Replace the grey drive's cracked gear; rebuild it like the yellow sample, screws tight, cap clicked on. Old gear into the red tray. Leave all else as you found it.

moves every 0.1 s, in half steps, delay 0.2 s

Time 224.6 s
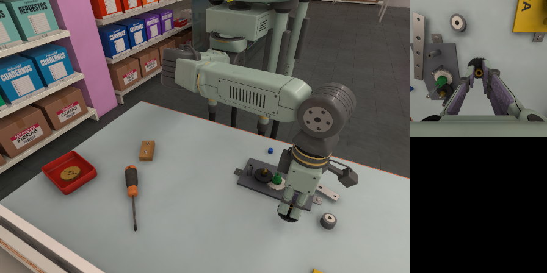C539 R547611329500600499454500411015e485561394

R517470537
R516476540
R513486535
R510492527
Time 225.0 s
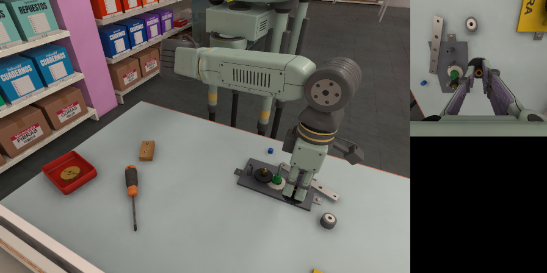C539 R550604337500600499454499411015e483557397

R509496521
R509496521
R512494530
R516494540
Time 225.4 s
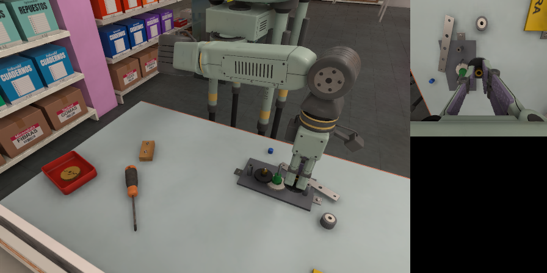C539 R552603342500600500454500411015e482555398

R517498544
R515506542
R513514532
R509520521
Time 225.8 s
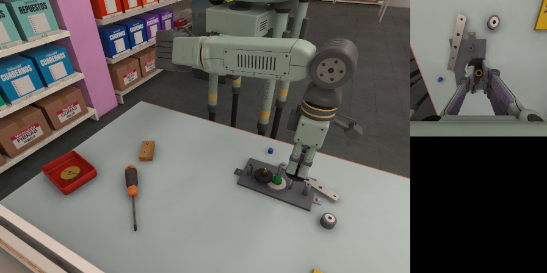C539 R555603350500600499454499411015e480554400

R504520509
R501516502
hold
hold
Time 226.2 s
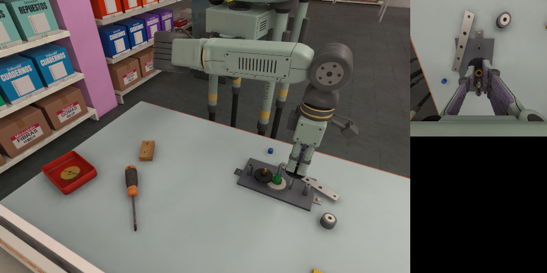C539 R556607353500600500454500411015e479555400

hold
R500502500
R500504500
R500510500
R499516498
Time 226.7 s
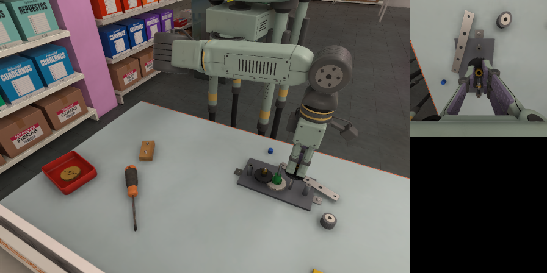C539 R556607353500600500454500411015e479555400

R499522498
R500524500
R500524500
R500524500
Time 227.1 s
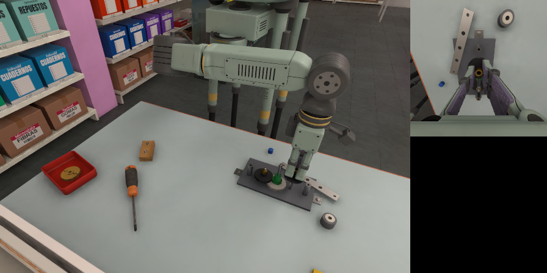C539 R556611353500600500454500411015e479557399

R500522500
R500520500
R500516500
R500516500
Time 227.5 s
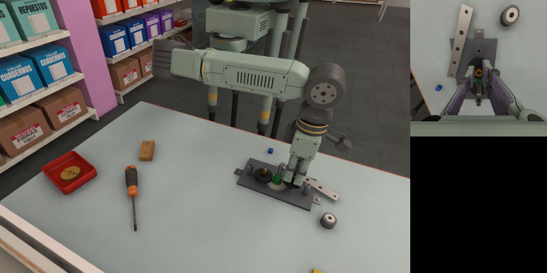C539 R556616353500600500454500411015e478559399

R500514500
R500512500
R500508500
R500506500
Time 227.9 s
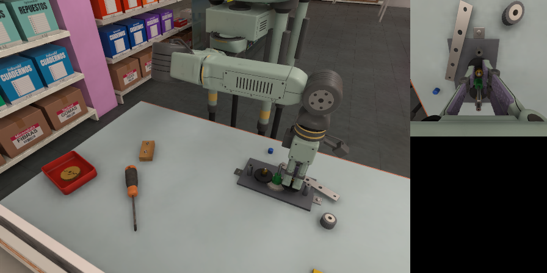C539 R556619353500600500454500411015e478560398

R500504500
hold
hold
R500502500500500500511
hold
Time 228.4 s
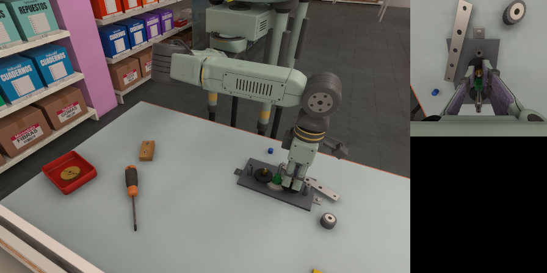C539 R556620353500600500454500411015e478561398

hold
hold
hold
hold
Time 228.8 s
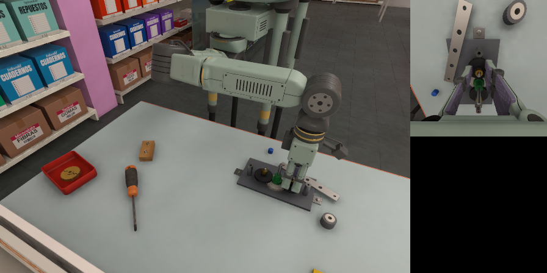C539 R556620353500600500454500411026e478561398

R500494500
R500482500
R500466500
R500454500
R507454503500504500511
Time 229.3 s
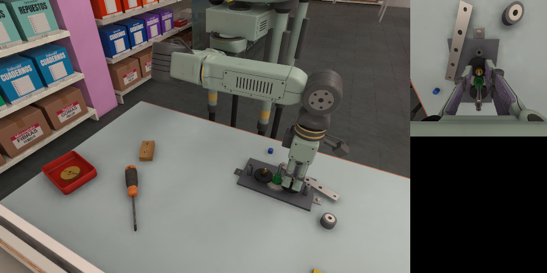C539 R556617353500600500454500411026e478559399

R517466508500512500500
R537484517500524500500e523490492
R558502527500540500500e534508478
R562516529500542500500e535522473
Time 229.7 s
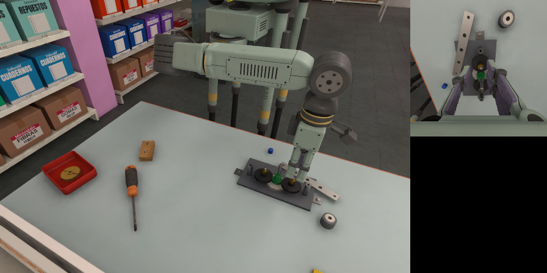C539 R559609354500600499446500416037e481555399

R548528523500534500500
R529534515500522500500
R512536507
R504528502502502499500
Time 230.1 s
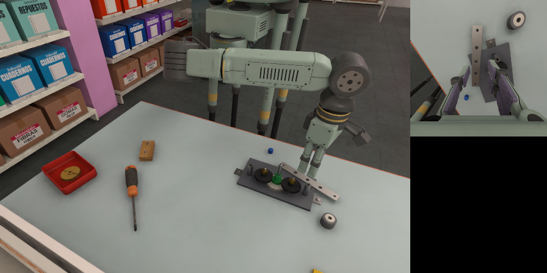C539 R570614359500600499427499431037e487558395

hold
R499502498
hold
hold
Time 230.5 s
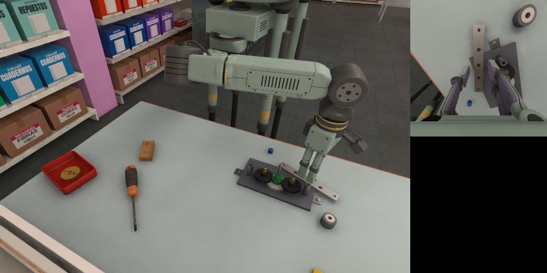C539 R570618360500600500427500432037e486560394

R500494500
R500488500
R500480500
R500476500
R500486500
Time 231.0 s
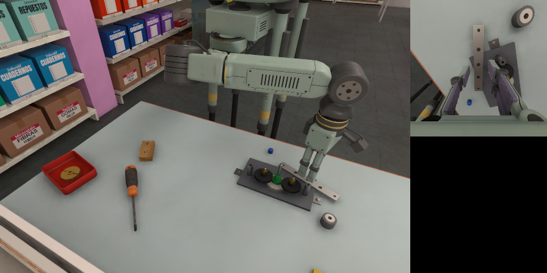C539 R570616360500600500427500432037e486559394

R500502500
R500520500
R500534500
R500540500
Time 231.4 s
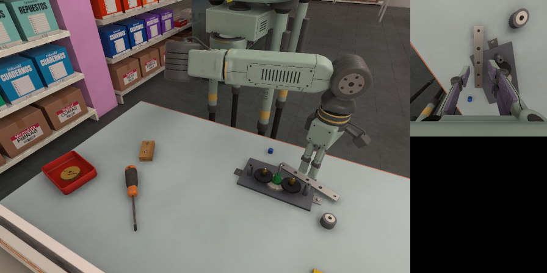C539 R570614360500600500427500432037e487559394

R500540500
R500532500
R501526502
hold
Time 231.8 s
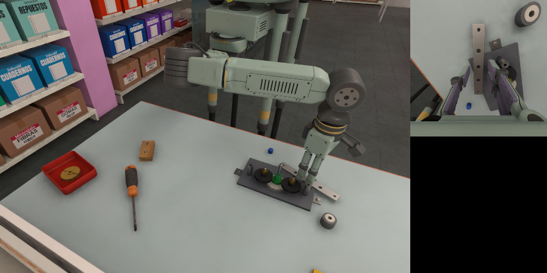C539 R570622359500600500427500432037e486562393

R500504500
hold
R500500500500500500478
R500500500
hold
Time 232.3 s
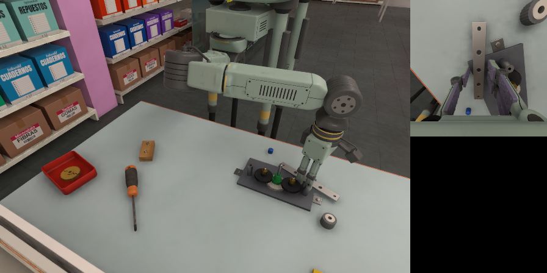C539 R570625360500600500427500432037e486563393

hold
hold
hold
hold
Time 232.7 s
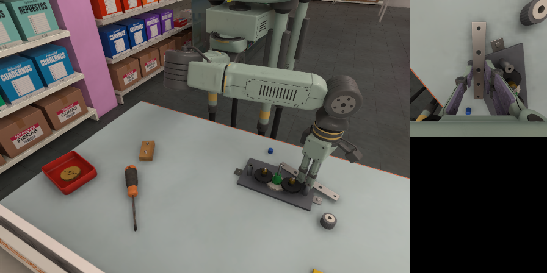C539 R570625360500600500427500432023e486563393

hold
hold
R500500500500500500490
hold
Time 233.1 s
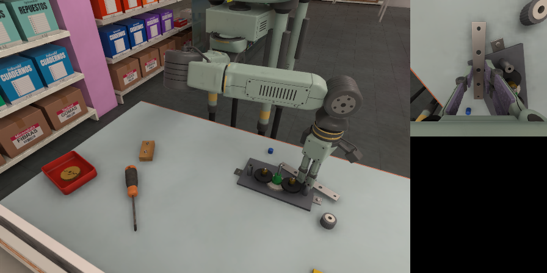C539 R570625360500600500427500432023e486563393

hold
hold
hold
R500482500
R499460498
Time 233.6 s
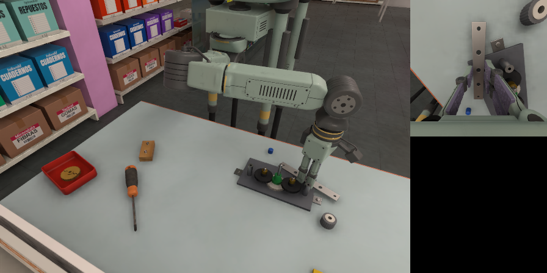C539 R570625360500600500427500432022e486563393

R494432499500496500500
R483416499500492500500
R462412496500484500500
R441426493500476500500
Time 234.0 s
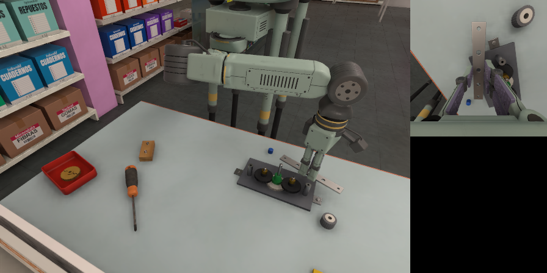C539 R568612359500600500429500430022e486558395

R422446491500466500500
R414468489501462502500
R431496492501468502500
R453516494501478502500
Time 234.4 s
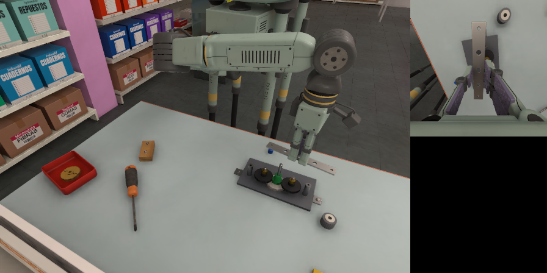C539 R554600358500600500446500416022e476556401

R477522498
R492518498
R500510500
hold
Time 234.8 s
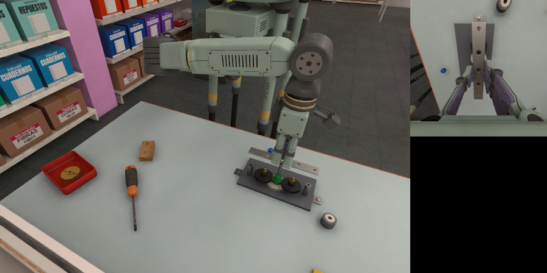C539 R548603357500600500454500411022e472559403

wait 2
R500502500
R500506500
R500512500
R500516500
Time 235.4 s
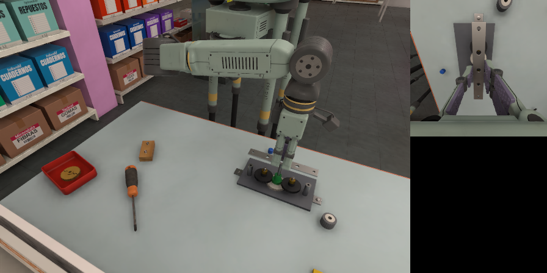C539 R548604357500600500454500411022e472559403

R500522500
R500526500
R500528500
R500528500
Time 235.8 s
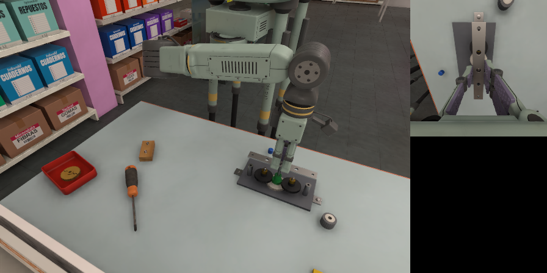C539 R548608357500600500454500411022e471561403

R500524500
R500518500
R500514500
R500512500
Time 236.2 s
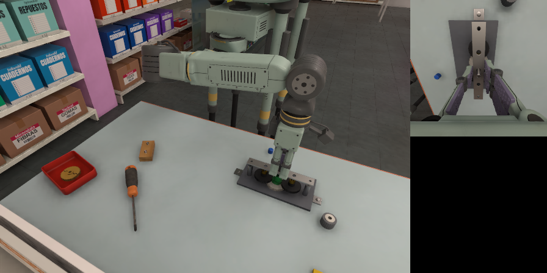C539 R548613357500600500454500411022e470563402

hold
hold
hold
R500500500500498500511
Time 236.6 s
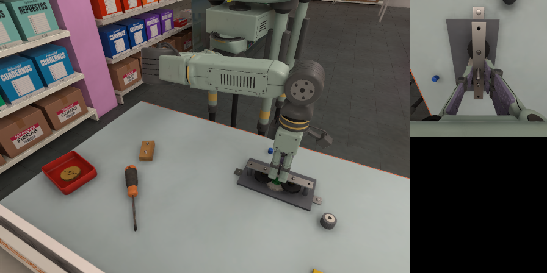C539 R548615357500600500454500411022e470564402

hold
hold
hold
hold
hold
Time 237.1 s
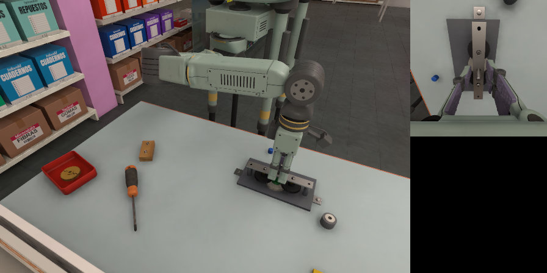C539 R548615357500600500455500411034e470564402

R500490500
R500474500
R500454500e504486502
R500440500
R489440502500502500490
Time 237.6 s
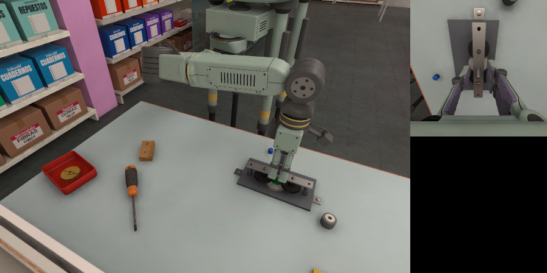C539 R548612357500600500455500411034e471562402

R470450510
R443468518500500500500
R416482528
R396494534
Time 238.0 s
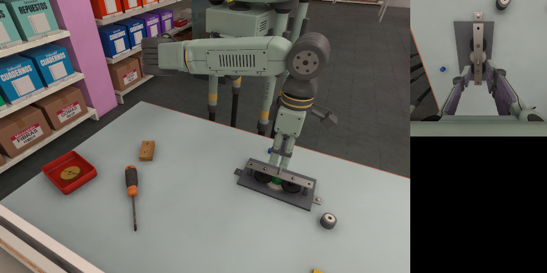C539 R544601358500600500454500411024e467558406

R391502534
R393508533
R391510534e436510584
R390510536e443496596
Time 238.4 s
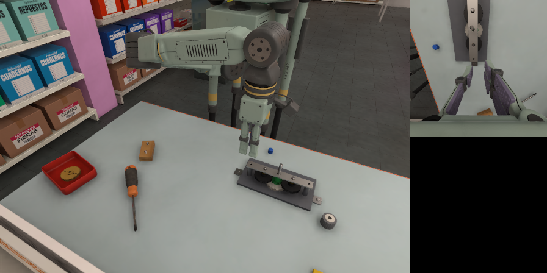C539 R523599365500600499454500411024e452561421

R391510537
R391510537
R393510533e465496594
R393510533e474490593
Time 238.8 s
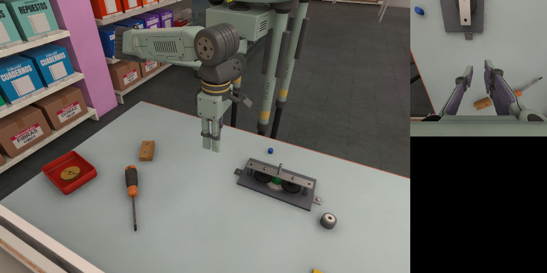C539 R500602372500600499454500411024e441563440

R392508536
R390514536
R393518533e490498580
R395526532e495494577
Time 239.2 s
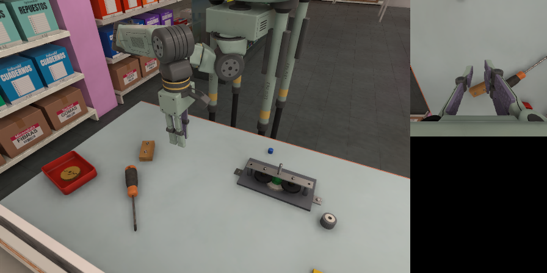C539 R477604379500600500454500411024e435564459

R404536531
R423548524
R455548515
R483532506
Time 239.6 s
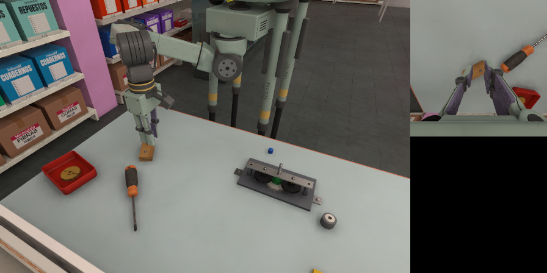C539 R456610386500600500454500411024e433567472

R497514502
R500504500
hold
hold
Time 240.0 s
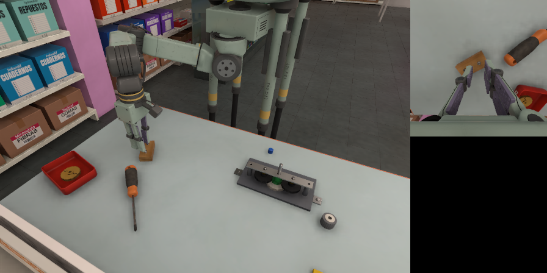C539 R453616387500600500454500411024e433569474

hold
R501508497500500500496
R501516497
R501522497
R499522498
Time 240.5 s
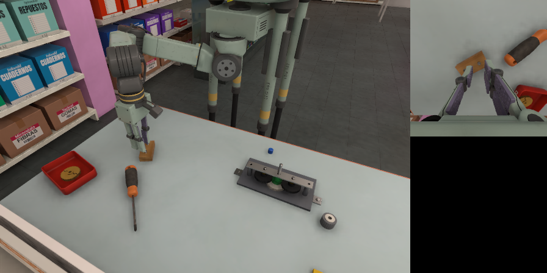C539 R453617387500600500454500411020e433570474

R500518500
R500516500
hold
hold
